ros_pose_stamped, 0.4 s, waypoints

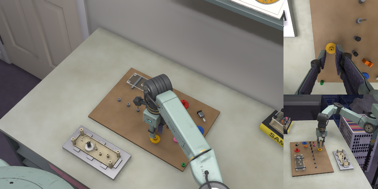R 677 117 70, 0 0 -100, 99 14 0, 22. Base. Camera 148 -277 1148, 46 40 -80, 66 -75 1
pose: {position: {x: 0.6766, y: 0.1173, z: 0.0701}, orientation: {x: -0.656, y: -0.754, z: 0.002, w: 0.000}}
gripper: {position: 0.0221}
base: {forward: 0.0000, left: 0.0000, turn_left: 0.000}

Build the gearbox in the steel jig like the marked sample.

pose: {position: {x: 0.6783, y: 0.1154, z: 0.0338}, orientation: {x: -0.656, y: -0.755, z: -0.001, w: 0.001}}
base: {forward: -0.0002, left: 0.0000, turn_left: 0.000}
